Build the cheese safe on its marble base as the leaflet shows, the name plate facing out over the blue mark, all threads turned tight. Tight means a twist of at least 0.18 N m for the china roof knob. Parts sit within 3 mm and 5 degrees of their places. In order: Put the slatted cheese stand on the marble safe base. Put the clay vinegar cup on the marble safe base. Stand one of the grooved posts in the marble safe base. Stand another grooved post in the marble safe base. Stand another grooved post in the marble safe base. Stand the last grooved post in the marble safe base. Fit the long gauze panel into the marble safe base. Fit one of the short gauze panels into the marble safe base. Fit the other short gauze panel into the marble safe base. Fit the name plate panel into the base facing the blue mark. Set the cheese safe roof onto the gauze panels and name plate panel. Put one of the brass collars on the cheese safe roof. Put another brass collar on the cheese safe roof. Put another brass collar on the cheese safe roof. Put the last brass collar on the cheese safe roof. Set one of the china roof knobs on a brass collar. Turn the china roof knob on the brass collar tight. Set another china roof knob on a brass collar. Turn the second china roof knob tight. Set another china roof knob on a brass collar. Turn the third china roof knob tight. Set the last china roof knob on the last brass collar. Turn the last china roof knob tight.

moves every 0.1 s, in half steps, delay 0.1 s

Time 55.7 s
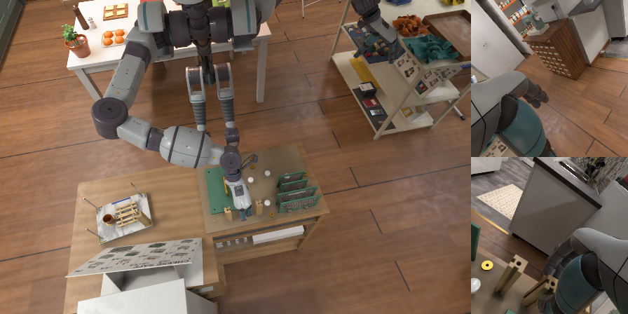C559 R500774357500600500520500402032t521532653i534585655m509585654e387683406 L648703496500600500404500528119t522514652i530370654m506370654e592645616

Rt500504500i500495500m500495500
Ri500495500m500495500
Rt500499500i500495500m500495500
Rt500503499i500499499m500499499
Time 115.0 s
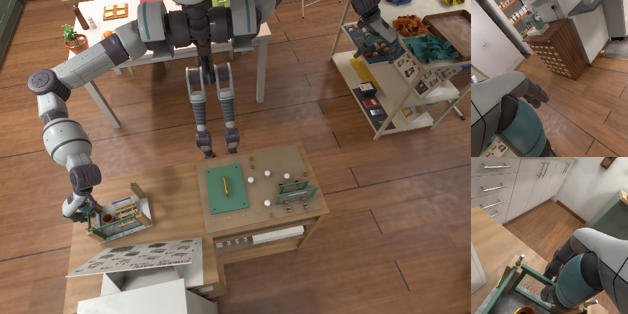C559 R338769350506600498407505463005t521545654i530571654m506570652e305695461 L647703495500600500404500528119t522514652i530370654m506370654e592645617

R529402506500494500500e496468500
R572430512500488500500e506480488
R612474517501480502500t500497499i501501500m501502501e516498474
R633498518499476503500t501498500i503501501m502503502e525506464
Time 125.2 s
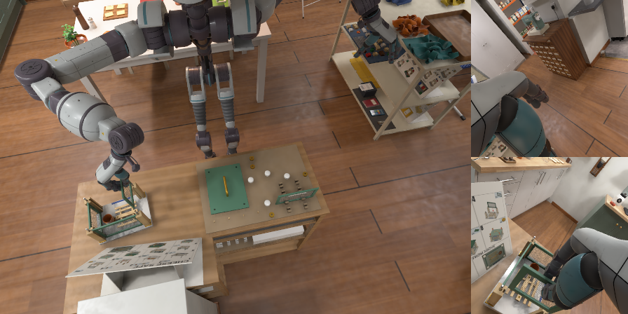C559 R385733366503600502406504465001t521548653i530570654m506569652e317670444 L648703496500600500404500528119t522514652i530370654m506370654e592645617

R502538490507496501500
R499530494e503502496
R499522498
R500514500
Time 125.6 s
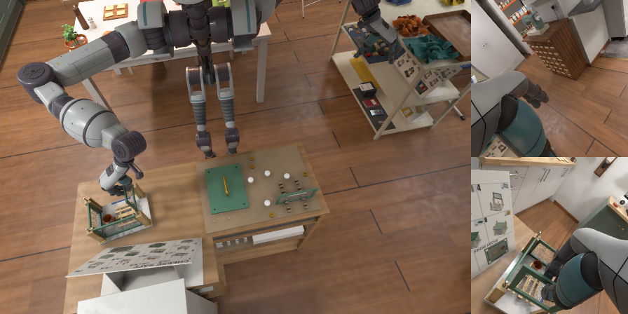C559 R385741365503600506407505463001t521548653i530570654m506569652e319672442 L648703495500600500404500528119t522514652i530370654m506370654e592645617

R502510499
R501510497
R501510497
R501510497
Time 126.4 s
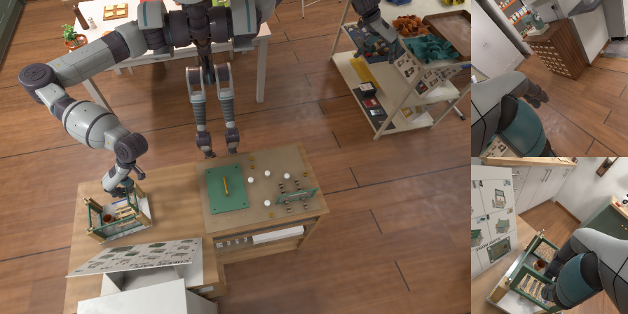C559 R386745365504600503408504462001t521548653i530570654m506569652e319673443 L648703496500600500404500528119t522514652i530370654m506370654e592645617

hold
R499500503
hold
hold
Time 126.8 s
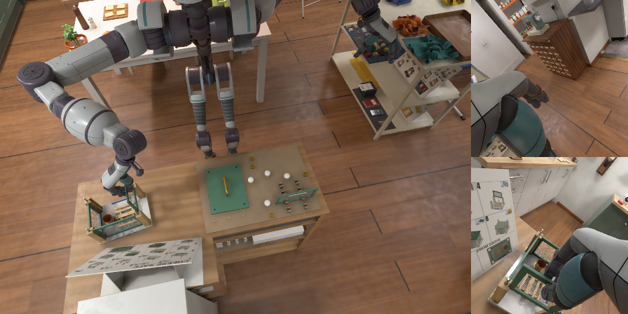C559 R385745366505600500408505462001t521548653i530570654m506569652e316674445 L647703496500600500404500528119t522514652i530370654m506370654e592645617

R500524500
R500548500
R498568501e505522493
R500572500e505522493
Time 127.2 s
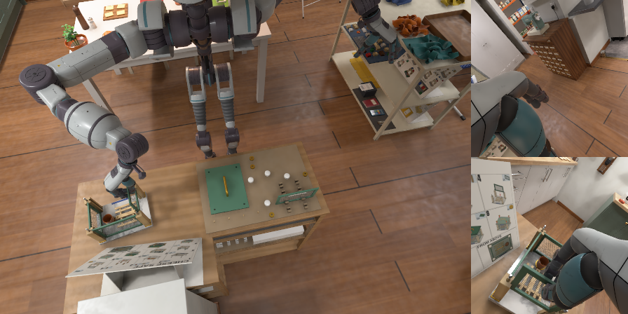C559 R385751366505600500408505462001t521548653i530570654m506569652e316676445 L648703496500600500404500528119t522514652i530370654m506370654e592645617

R501574502e505526493
R501570502e505526493
R500558500
R500542500
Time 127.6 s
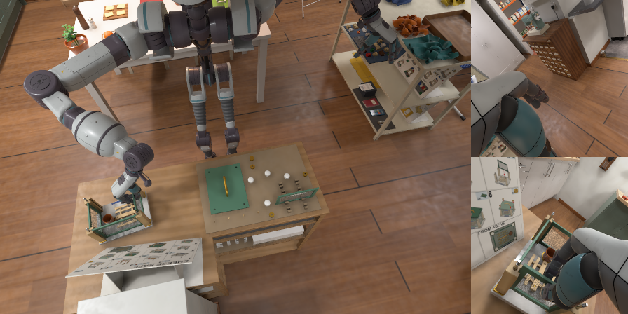C559 R385767366505600500408505462001t521548653i530570654m506569652e318681443 L648703496500600500404500528119t522514652i530370654m506370654e592646616

R500528500
R498522501
R500512500
hold
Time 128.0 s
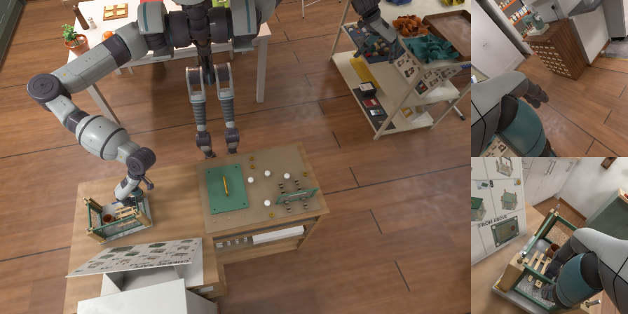C559 R385773366505600500408505462001t521548653i530570654m506569652e319685442 L648703496500600500404500528119t522514652i530370654m506370654e592646617

hold
R500502500
Rt501507498i500496499m500497499
Rt500503499i500499499m500499499
R500504500t500499500i500501500m500501500
hold
R500496500t500499500i500501500m500501500
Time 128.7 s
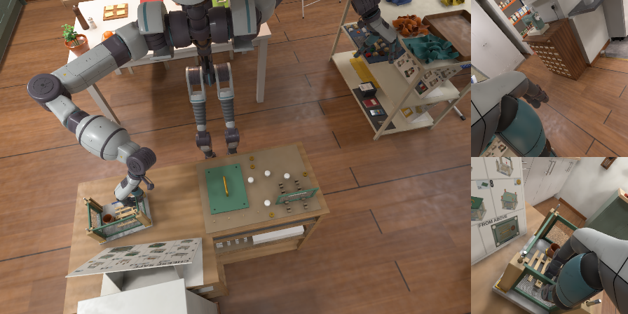C559 R385773366505600500408505462003t521546653i530571654m506570652e319685442 L648703496500600500404500528119t522514652i530370654m506370654e592646616

R500472500t500499500i500501500m500501500
R502444499t500498500i500502500m500502500e495474504
R509414500e495462504
R526404503500496500500t500498500m500502501e502460499
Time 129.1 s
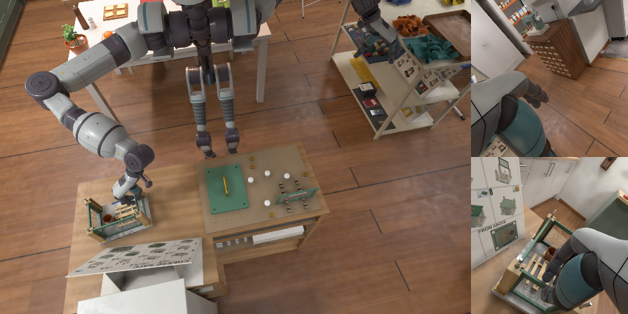C559 R385765366505600500408505462007t521544653i530573654m506572652e318683443 L647703496500600500404500528119t522514652i530370654m506370654e592646617

R569436504498484501500t500497500i502501501m502502502e523474478
R611478504499474503500i503501501m502502502e550490451
R631504504501470502500t501498500m502501501e569500436
R635508504501470502500e573500436
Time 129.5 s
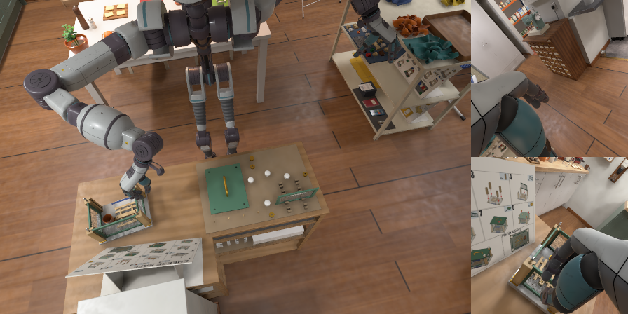C559 R402754367505600499413504450012t521542653i532574655m508574654e323677438 L647703496500600500404500528119t522514652i530370654m506370654e592645617

R634510506498470501500e580502439
R634504506498470501500m501501500e583500442
R632508507500470500500i501501500e587502445
R632512507500470500500e587506449
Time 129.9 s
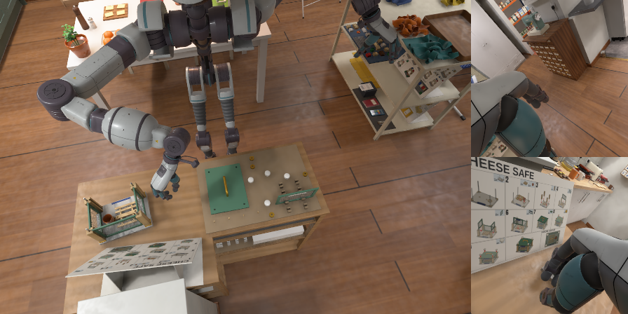C559 R430756368503600500427502432012t521541653i533574655m509575654e340677425 L647703496500600500404500528119t522514652i530370654m506370654e592645617

R633506504497470499500e591502454
R633508504498470501500e593504457
R631508505500470500500e594506461
R632506507499470498500e597504466
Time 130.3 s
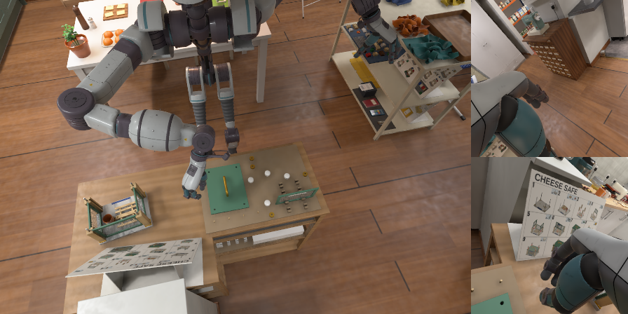C559 R459758370502600500443501418013t522541653i534575655m509575654e360678414 L648703496500600500404500528119t522514652i530370654m506370654e592645616

R632508507497470499500e597504471
R631506505497470499500e600504476
R631508505500470500500e600508481
R633506504500470500500e599508485
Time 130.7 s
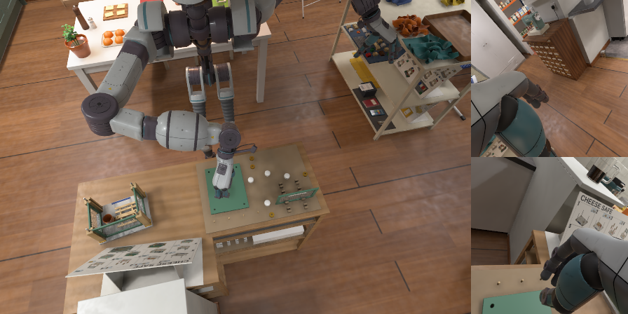C559 R487759371501600500463501407013t522541653i534575655m509575654e381678407 L647703496500600500404500528119t522514652i530370654m506370654e592645616

R634510506499468498500e599508490
R631508505497468499500e598508495
R631508505497470499500e598510499
R631508505499470498500e599510503
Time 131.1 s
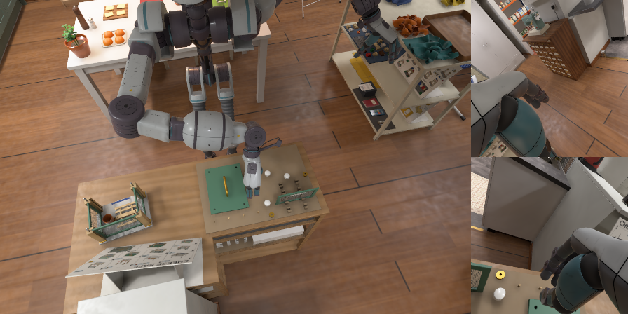C559 R516761372500600500485500401013t522541653i534575655m509575654e403680405 L648703496500600500404500528119t522514652i530370654m506370654e592645616

R631508505499470498500e599512508
R629506504497470499500e597512513
R622506505497472499500e588534517
R611506504499474498500e574566520
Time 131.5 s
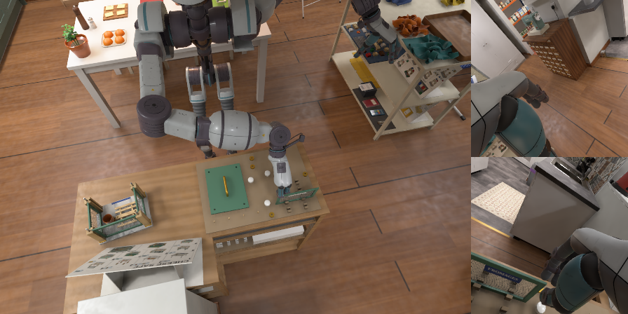C559 R544762374499600500507500400013t522541653i534575655m509575654e426682407 L648703496500600500404500528119t522514652i530370654m506370654e592645616

R585508501499480498500e553574519
R555506500499488498500e536558514
R526502499499494498500e515532508
R505502497
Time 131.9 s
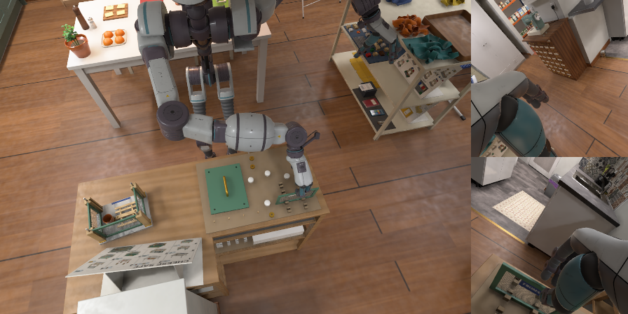C559 R560763375499600501520501402013t522541653i534575655m509575654e439694411 L648703496500600500404500528119t522514652i530370654m506370654e592645616

R498498496
hold
R499504498
R500516491499500498500e497528504
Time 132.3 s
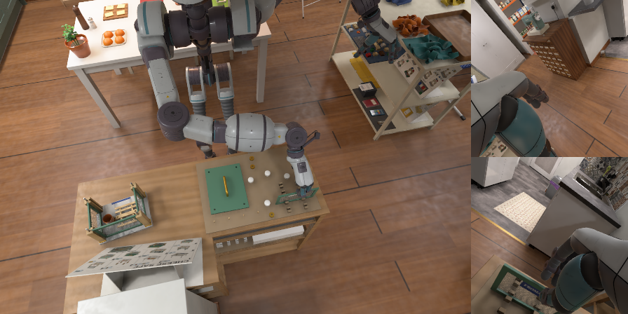C559 R560763374500600501520501402013t522541653i534575655m509575654e440696411 L647703496500600500404500528119t522514652i530370654m506370654e592645617

R500530487e499550507
R499542489e499546507
R500544496
R502536499
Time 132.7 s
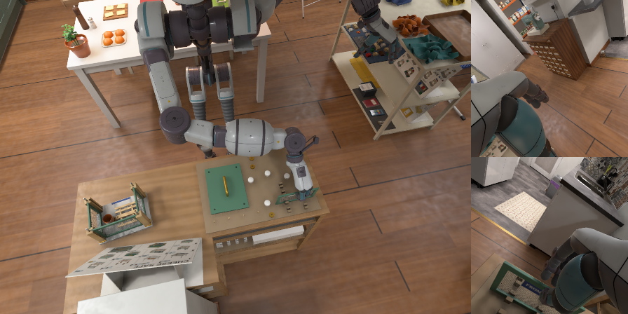C559 R560770372500600501520501402013t522541653i534575655m509575654e439703412 L647703496500600500404500528119t522514652i530370654m506370654e592645617

R501526502
R499516507
R497510512
hold
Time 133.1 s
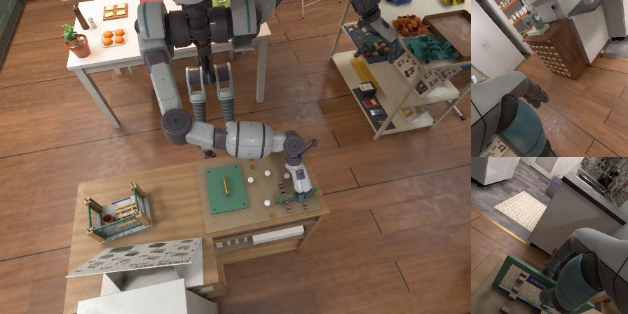C559 R561775373500600500520500402013t522541653i534575655m509575654e440707413 L648703496500600500404500528119t522514652i530370654m506370654e592645617

hold
hold
hold
Rt500505499i498496499m499495498
hold
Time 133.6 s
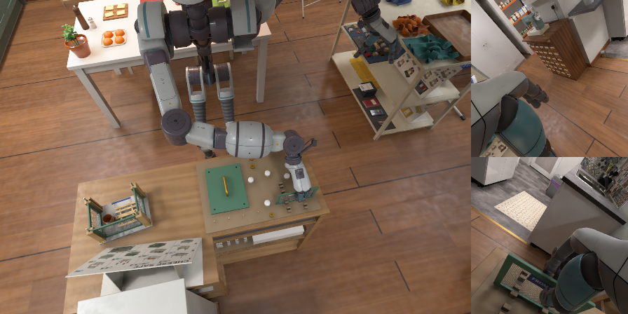C559 R560775374500600500520500402013t522541653i534575655m509575654e439707413 L648703496500600500404500528119t522514652i530370654m506370654e592645617

R498500501t500505500i498496499
Rt500505500i498496499m499496499
Rt500505499i499496499
Rt501508498i499496499
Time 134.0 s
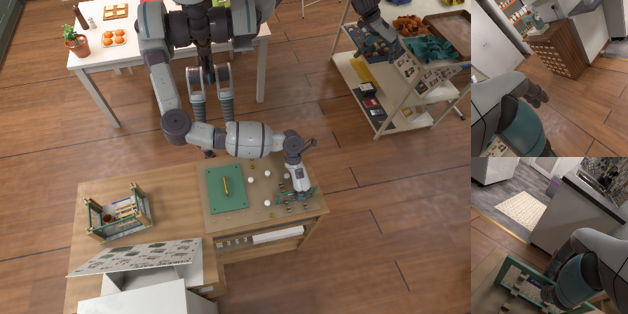C559 R560775374500600500520500402003t522546653i531570654m508570652e439707413 L648703496500600500404500528119t522514652i530370654m506370654e592645617

Rt501509498i499495499m499496499
Ri499495498
Rt500509497i499494498
Rt500510497m499495497
Rt501511496
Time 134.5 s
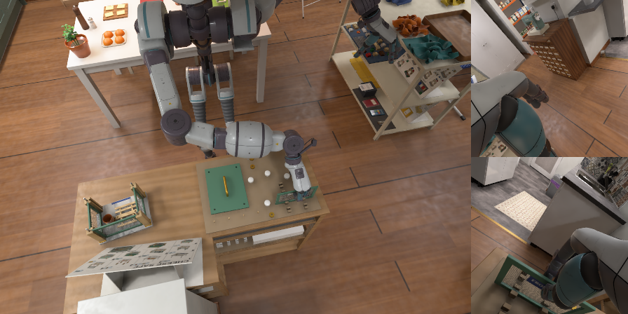C559 R560775374500600500520500402001t521547653i530569654m507569653e439707413 L648703496500600500404500528119t522514652i530370654m506370654e592645617

hold
R500496500
R500474500
R496448500
R473430500e467460483
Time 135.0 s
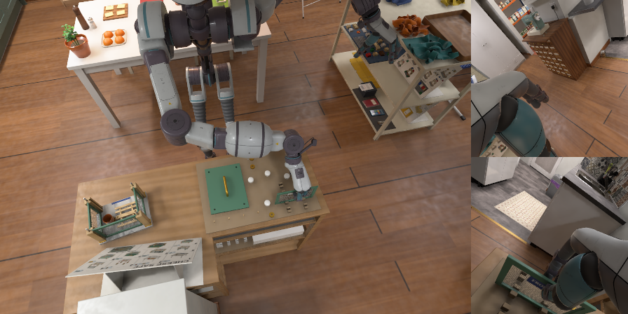C559 R560774374500600500520500402001t521547653i530569654m506569652e439707413 L648703496500600500404500528119t522514652i530370654m506370654e592645617

R443426501e438456477
R407444501500498500500e403468474
R380466500500496500500e378482477
R367482500e365490483
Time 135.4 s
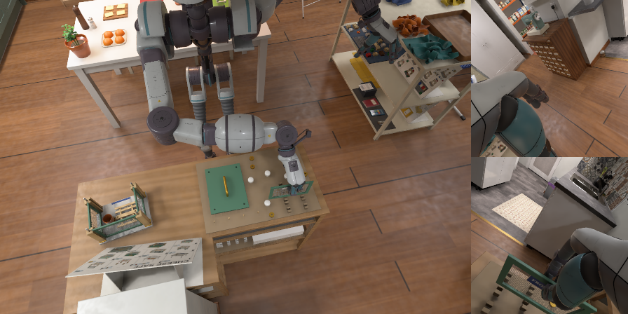C559 R549759374501600499521499402001t521547653i530570654m506569652e427699408 L648703496500600500404500528119t522514652i530370654m506370654e592645617

R366478498503496501500e367486491
R369478499e367486500
R369478501501498502500e368486508
R368480502501498502500e369484514
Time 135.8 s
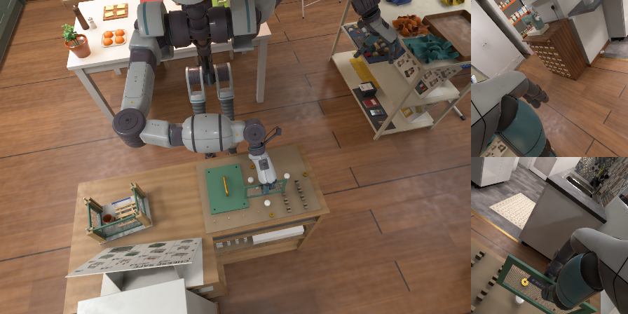C559 R521755374501600499523499403001t521547653i530570654m506569652e398697406 L647703495500600500404500528119t522514652i530370654m506370654e592645617

R367482500503496501500e368484522
R367480500e373484531
R367478500503498501500e372484539
R367478500501496502500e374482548
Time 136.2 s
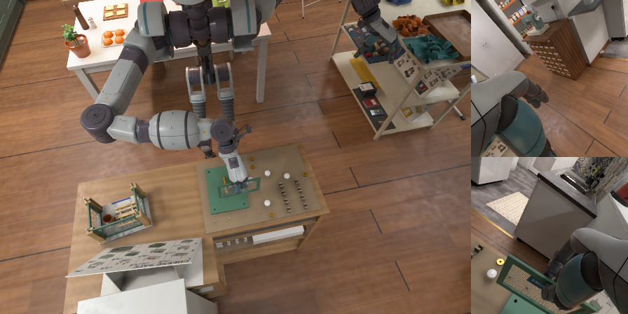C559 R493751374501600499525499403001t521547653i530570654m506569652e370694411 L647703496500600500404500528119t522514652i530370654m506370654e592646617

R369480501e376482556
R369478499503498501500e379480563
R369478499503498501500e385482571
R367482500503496501500e387484579
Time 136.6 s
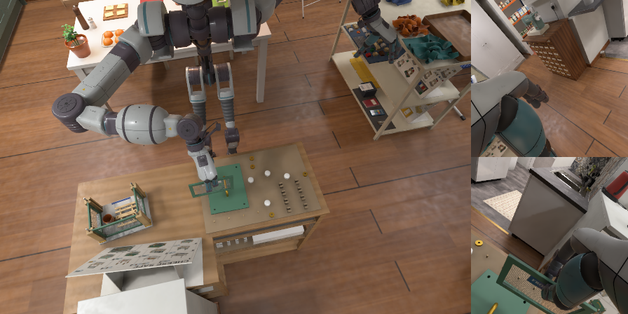C559 R466746374501600499527499404001t521547653i530570654m506569652e343690423 L648703496500600500404500528119t522514652i530370654m506370654e592646617

R369478501e392482585
R369482501503498501500e399484589
R369476501501498502500e408482594
R369478501501496502500e413484600
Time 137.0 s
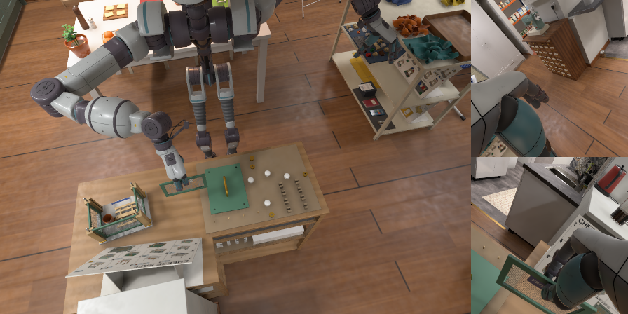C559 R437742374500600499529499404001t521547653i530570654m506569652e320686441 L647703496500600500404500528119t522514652i530370654m506370654e592646617

R370478498e424486599
R369482501502498499500e428488604
R369480501502498499500e438490601
R369476499500498500500e448488599
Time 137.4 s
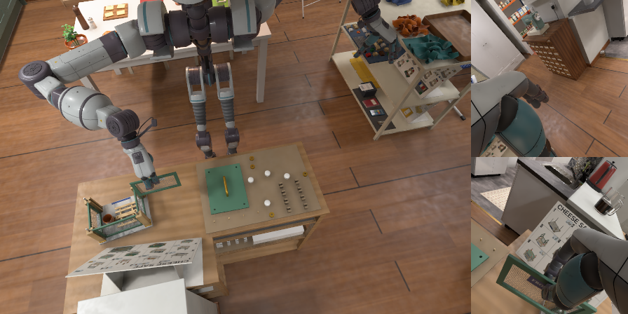C559 R410737375500600500532500405001t521547653i530570654m506569652e303683463 L648703496500600500404500528119t522514652i530370654m506370654e592646617

R370480498500498500500e455490595
R371480500500496500500
R371482500
R378488501501498502500
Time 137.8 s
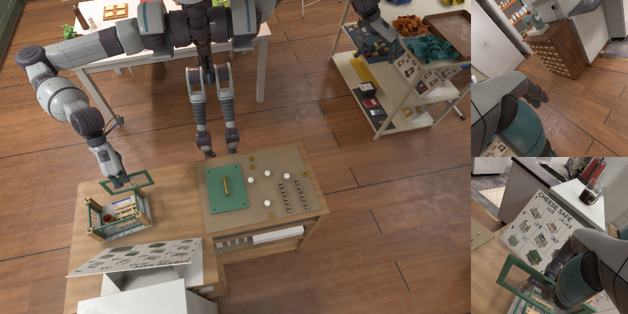C559 R382733375500600499534499406001t521547653i530570654m506569652e293681483 L648703496500600500404500528119t522514652i530370654m506370654e592645617

R389498500
R418508500
R446512499502498499500
R475510499
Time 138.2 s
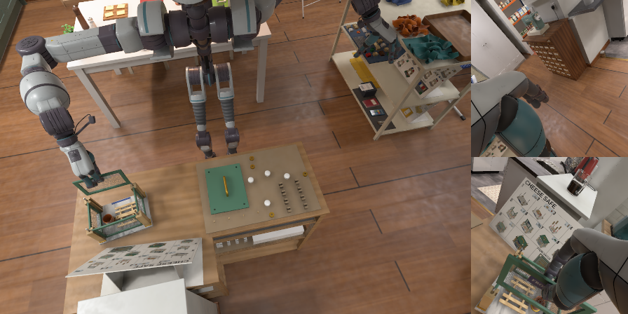C559 R359732375500600499535499406001t521547653i530570654m506569652e289681497 L647703496500600500404500528119t522514652i530370654m506370654e592645617

hold
hold
hold
R505518502499498503500
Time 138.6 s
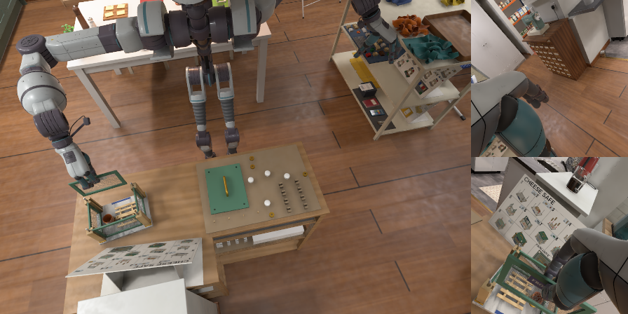C559 R355733375500600500536500407001t521547653i530570654m506569652e288681498 L648703496500600500404500528119t522514652i530370654m506370654e592645617

R507534501497496504500
R505538502
R503530501499498503500
R501522502
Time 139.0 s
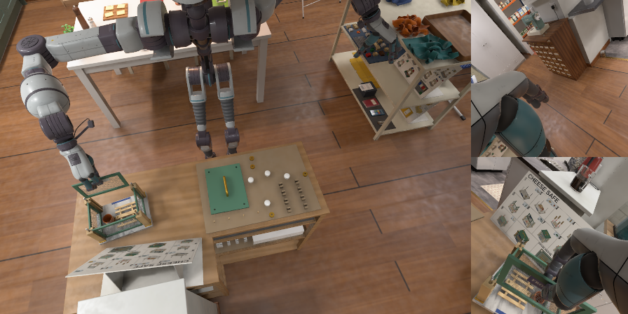C559 R356738375499600499538500407001t521547653i530570654m506569652e289682498 L647703496500600500404500528119t522514652i530370654m506370654e592645617

R502514499500500500500
R503510501
R503510501
R503510501
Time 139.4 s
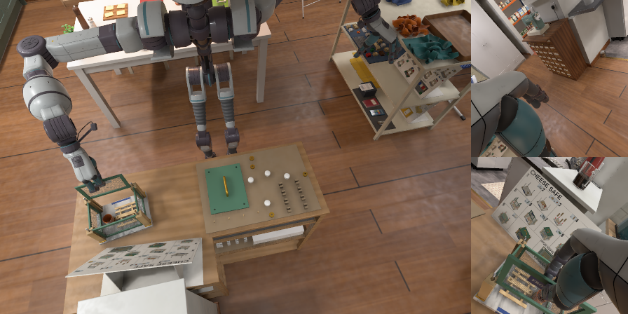C559 R357742375498600499538500407001t521547653i530570654m506569652e289682498 L648703496500600500404500528119t522514652i530370654m506370654e592645617

R500510500
R495508498502500495500
R489506496503500492500
R492502497501500493500
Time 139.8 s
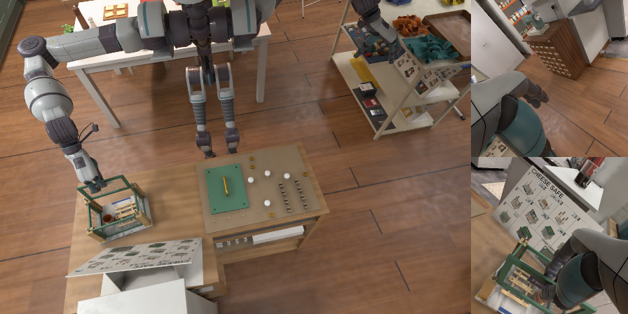C559 R357744375499600500538500407001t521547653i530570654m506569652e289682498 L648703496500600500404500528119t522514652i530370654m506370654e592645617

hold
hold
hold
R500524500
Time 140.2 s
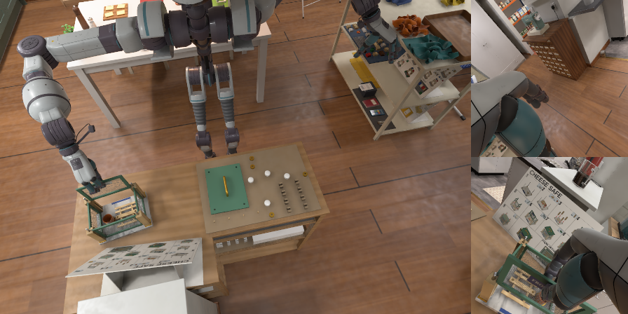C559 R356745375503600500538499407001t521547653i530570654m506569652e288682498 L647703496500600500404500528119t522514652i530370654m506370654e592645617

R500548500
R500568500
R500572500
R500574500
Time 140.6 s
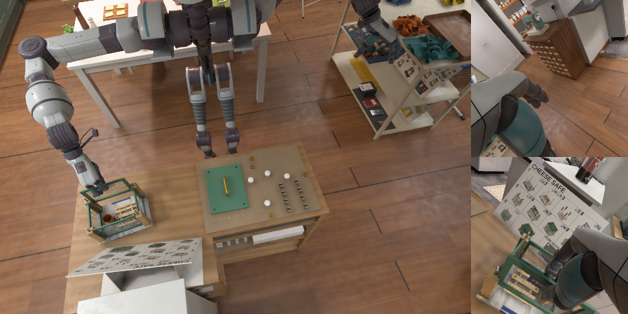C559 R356753375503600500538499407001t521547653i530570654m506569652e289683498 L648703496500600500404500528119t522514652i530370654m506370654e592645617

R500570500
R500558500
R500542500
R500528500
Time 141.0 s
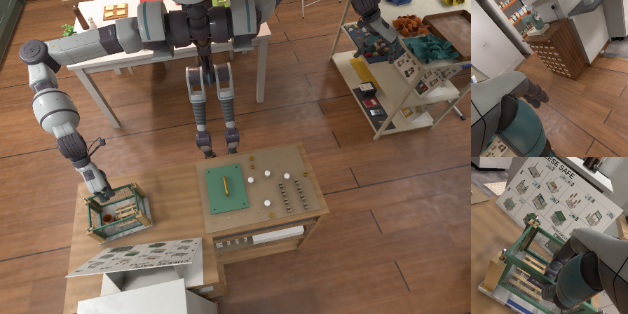C559 R356768375503600501538500407001t521547653i530570654m506569652e289686495 L648703496500600500404500528119t522514652i530370654m506370654e592645617

R501522502
R500512500
hold
hold
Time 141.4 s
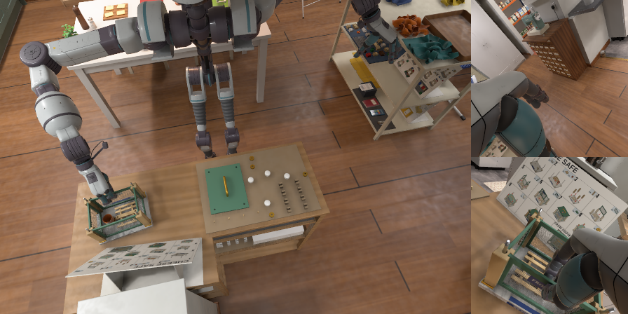C559 R356772375503600500538499407001t521547653i530570654m506569652e290687494 L648703496500600500404500528119t522514652i530370654m506370654e592645617

Rt501508498i500496499m500497499
R500504500t500503499i500499499m500499499
Rt500499500i500501500m500501500
R500498500
R500476500t500499500i500501500m500501500
R502448499i500501500m500501500
R507416501t500497500i499503500m500503500
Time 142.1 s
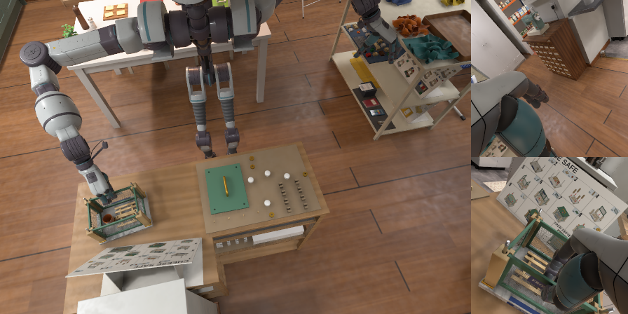C559 R356771375503600500538499407004t521545653i530571654m505570652e289687495 L647703496500600500404500528119t522514652i530370654m506370654e592645617

R520402504498496501500t501491499i500507500m500508501
R562428510499484503500t501488500i502511501m502513502e503490483
R604470514501474502500i503509501e510496457
R630496515500470500500i503505500m503506501
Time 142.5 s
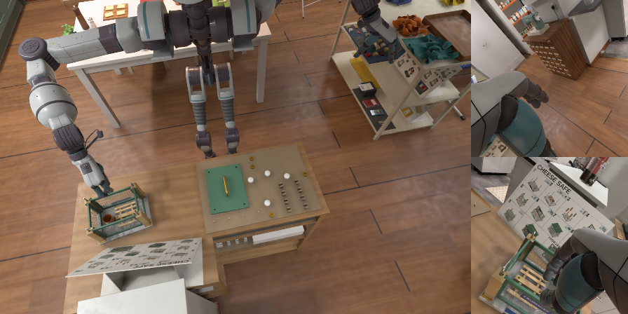C559 R361754376502600499542498409019t521538653i530578654m506578653e289684496 L647703496500600500404500528119t522514652i530370654m506370654e592645616

R630502515500468500500
R629512518500468500500m501499500
R627520519500470500500
R625528520500470500500e537514420
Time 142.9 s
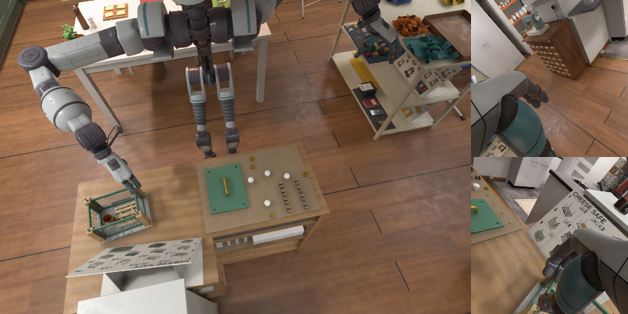C559 R389754379501600499562499421030t521533653i533583654m509584654e293686482 L648703495500600500404500528119t522514652i530370654m506370654e592645616

R624534518500470500500e542514417
R623536516500470500500e548520415
R623540516500470500500m500501500e552526415
R621538517500470500500e557528417
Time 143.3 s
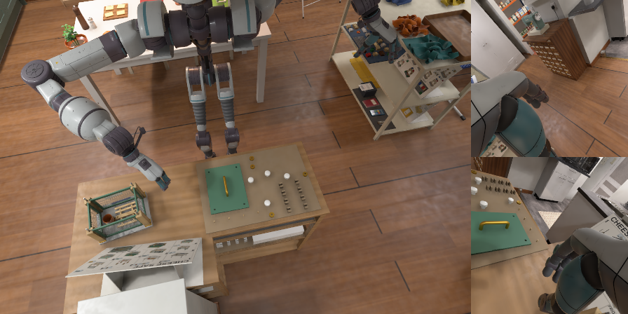C559 R415761383500600499577499437029t521533653i533583654m509583654e302689465 L648703496500600500404500528119t522514652i530370654m506370654e592645616

R622536519500470500500e565528418
R622538519500470500500e573526416
R624538518499470498500e578526418
R623536516499470498500e584528421
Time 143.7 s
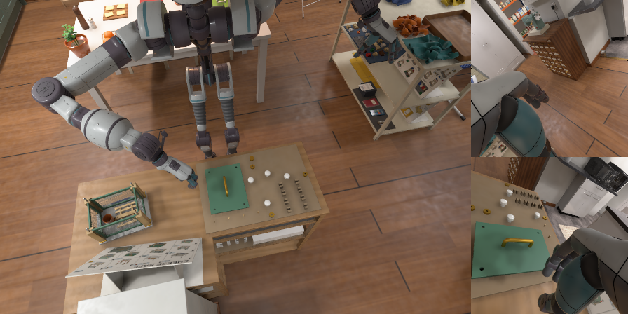C559 R442769387500600500590500456030t521533653i533583654m509584654e316695446 L647703496500600500404500528119t522514652i530370654m506370654e592645616

R621536519500470500500e589530426
R612534517498474501500e589528435
R601530516498476501500e584526444
R579522511499480498500e566522462
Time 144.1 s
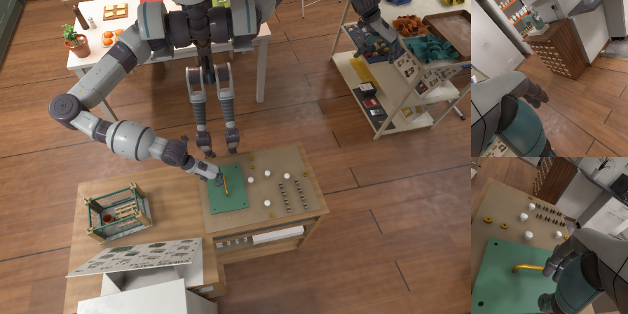C559 R467777390499600499597500476030t521533653i533583654m509584654e335701430 L648703496500600500404500528119t522514652i530370654m506370654e592645616

R553518508499488498500e546514476
R526508503499494498500
hold
hold
